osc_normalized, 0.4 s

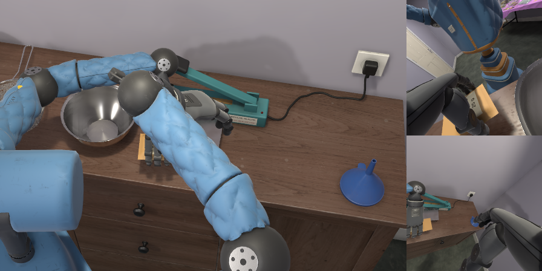R 428 60 429, 0 0 -100, 100 0 0, 96, tips 17 -13 122, 29 106 124, 6 107 125, -18 107 121. L 479 285 85, -4 -1 -100, 59 81 -3, 76, tips 17 -1 124, 28 -92 125, 6 -93 125, -17 -94 121. Camera 45 -472 1303, 37 47 -80, 81 -58 3

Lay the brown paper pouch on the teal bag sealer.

[0.000, 0.000, 0.000, 0.000, 0.000, 0.000, -1.00, 0.000, 0.000, 0.000, 0.000, 0.000, 0.000, 0.000, 0.000, 0.000, 0.000, 0.000, 0.000, 0.087, -0.026, 0.044, 0.018, 0.002, 0.446, -0.23, 0.002, -0.006, -0.002, 0.000, 0.000, 0.000, 0.000, 0.006, -0.003, 0.001, 0.006, -0.003]
